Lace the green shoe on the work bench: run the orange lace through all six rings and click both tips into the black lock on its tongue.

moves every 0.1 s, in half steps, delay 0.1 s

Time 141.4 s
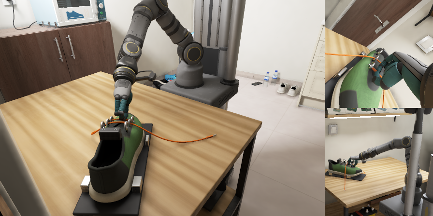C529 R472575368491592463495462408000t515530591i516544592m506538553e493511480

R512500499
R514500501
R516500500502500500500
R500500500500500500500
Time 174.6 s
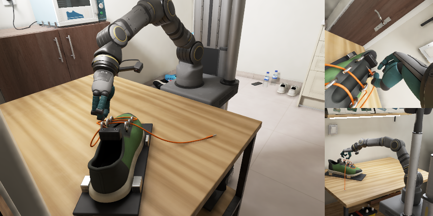C529 R464564353486595473501473404005t514527591i515552592m506537562e499516462

hold
hold
hold
hold
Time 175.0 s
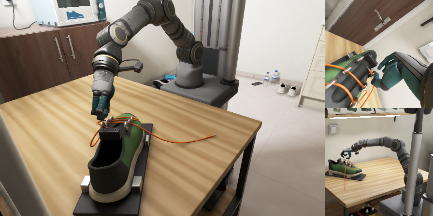C529 R464564353486595473501473404005t514527591i515552592m506537562e499516462

hold
hold
hold
hold
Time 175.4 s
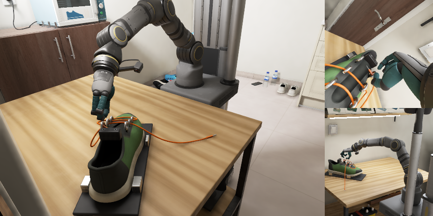C529 R464564353486595473501473404005t514527591i515552592m506537562e499516462

hold
hold
R500500500496506500500
R500502500492512499500
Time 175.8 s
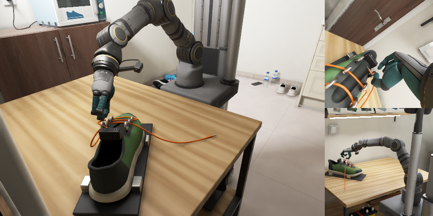C529 R464564353486595473501473404005t515527591i515552592m506537562e499516462

R502502500485522495500
R504504500481528494500
R506506501479532494500
R506508501477532494500
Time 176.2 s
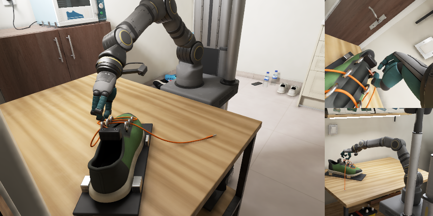C529 R464564353484593468489466407005t514527591i515552592m506537562e501513463

R504506500477532494500
R504508500477532494500
R504506500479534494500
R504506500479532494500
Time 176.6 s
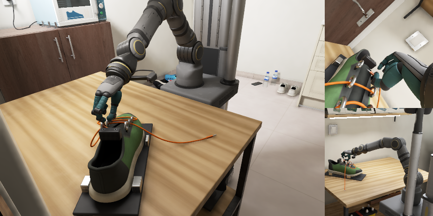C529 R465566352481589458470454416005t515527591i515552592m506537562e508510463

R504504500481528496500
R500506500486522497500t500502500i500498500
R498508498t500502499i500497499
R494512497t500501500i500499500
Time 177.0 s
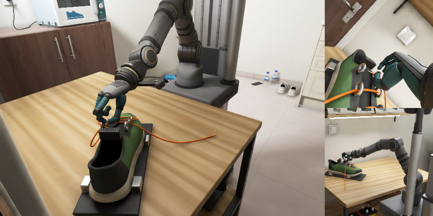C529 R466567352476584452455446429005t515527591i515552592m506537562e516509460

R493512495t500503498i500497498
R493512495t500501500i500501500
R495510494i500501500
R496510496t500499501
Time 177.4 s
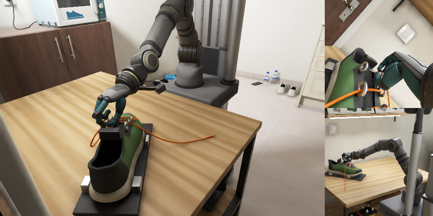C529 R465569351474584452453446430001t515529589i515549591m506537562e516511458

R496506496i499501501
R496506498
hold
Ri499502502m499500502
Ri500501501m500500501
Rt500503499i500498500
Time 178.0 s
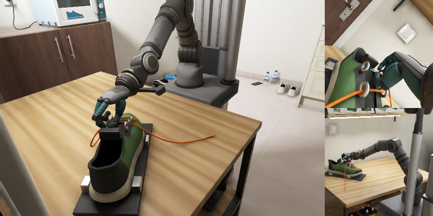C529 R465569350474584452453445431002t515529590i515549591m505537561e516511457

Rt501507497i501494498m500500498
Rt502511495i502491496m500500497
Rt501510495i501492495
Ri501492496m500500497
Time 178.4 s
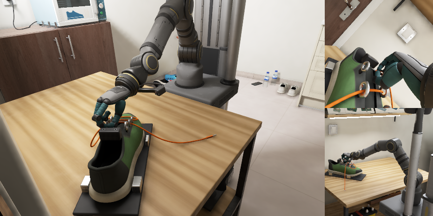C529 R465569350474584452453445430000t515532589i516547590m505537559e515511457

hold
Rm500500497
hold
hold
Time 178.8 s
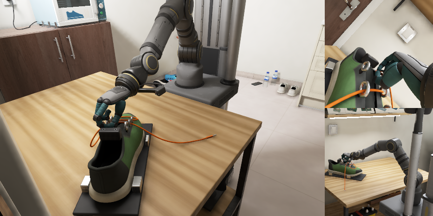C529 R465569350474584452453445430000t515533589i516547590m505537556e515511457

R498504500500494496500t501508496i501493496m500500498
R500504502499486494500
R502502502497476490500i501493497m500501498
R506502503497470488500
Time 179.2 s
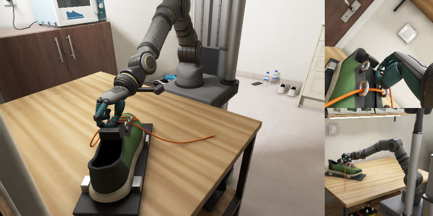C529 R465570350478584450456446428000t515533590i516547590m506537554e513511458

R506500503497470488500t501507496i501493497
R506498503497476490500t501506497i501494497
R504496502t500505497
Rt501504497i501495497
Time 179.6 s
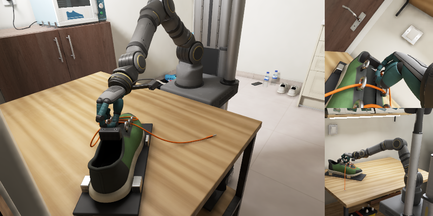C529 R467570350492584446464447423000t515533590i515547591m506538553e499513465

Rt501503498i501497498
R498498500500498500500t500501499i500498499
Rt500500499i500499500m500500501
Rm500499502
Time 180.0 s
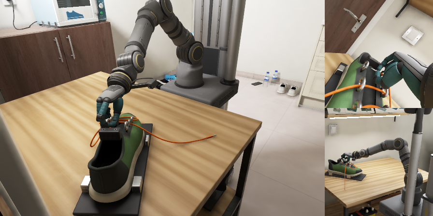C529 R467569350493584446465447423000t515533590i516547591m506538553e497514466

R500500500t500502499i500498499
Rt500502500
hold
R500500500500498498500
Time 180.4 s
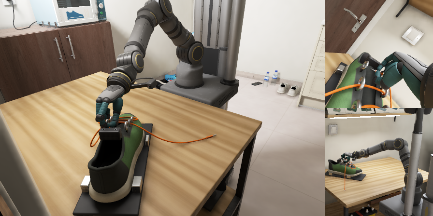C529 R467569350493584446465447422000t515533590i516547591m506537555e496514467

R500500500500492496500
R500500500497486494500
R500500502497478490500m500500501
R502498502495472486500
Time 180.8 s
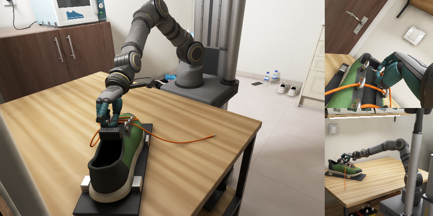C529 R467570350498584445468448421000t515533590i516547591m506537555e493516468

R502496502494468484500
R502494502494468484500t501503499i501497499
R502494502495470486500m500501499
R504496502495476488500t501504498
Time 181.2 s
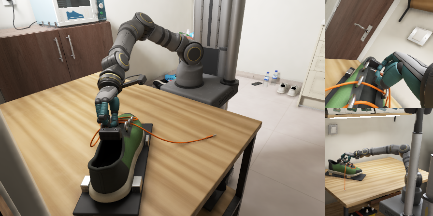C529 R469569350516582445479448417000t515533590i516547591m506537556e478530474

R506498501497482492500m500501498
R506500499497490494500t500502499i500499499m500499500
R504500500m500499501
Rm500499502
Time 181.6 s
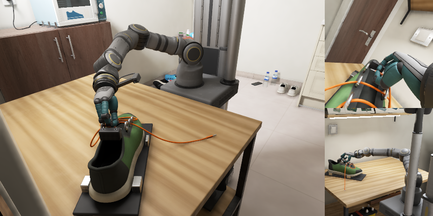C529 R470569350525580445485447416000t515533590i516547591m506537554e473540475

Rm500500502
hold
hold
R502498502504498498500
R504496504512492495500
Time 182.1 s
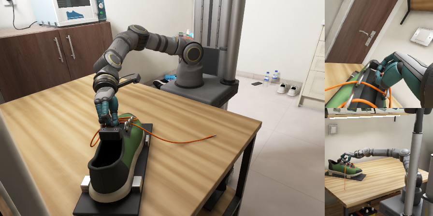C529 R470569350525580445485447417000t515533590i516547591m506537556e472540475

R505494506517488492500
R505494506517488492500
R504496504
R508498501
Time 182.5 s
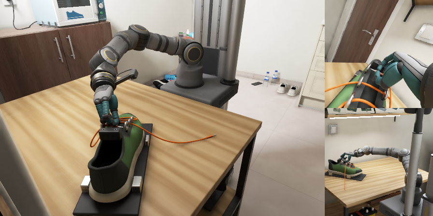C529 R471568351531583453488455412000t515533590i516547591m506537557e473540473

R508500499
R510500499
R510500499
R512500501
